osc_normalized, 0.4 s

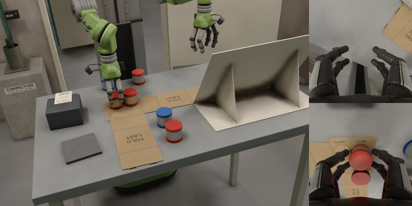R 530 -163 49, 0 0 -100, -100 8 0, 52, tips 19 -34 146, 18 34 146, -18 34 146, -18 -34 146. L 445 261 140, 0 0 -100, 43 -90 0, 57, tips 19 36 146, 18 -36 146, -18 -37 146, -18 37 146. Base. Camera 1580 -306 635, -82 24 -52, 32 95 -8

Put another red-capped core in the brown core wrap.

[-0.001, 0.002, 0.019, 0.000, 0.000, 0.000, 0.05, 0.000, -0.011, 0.000, 0.000, 0.011, 0.000, 0.000, 0.012, 0.000, 0.000, -0.011, 0.000, 0.000, 0.000, 0.000, 0.000, 0.000, 0.000, 0.10, 0.000, 0.000, 0.000, 0.000, 0.000, 0.000, 0.000, 0.000, 0.000, 0.000, 0.000, 0.000, 0.000, 0.000, 0.000]
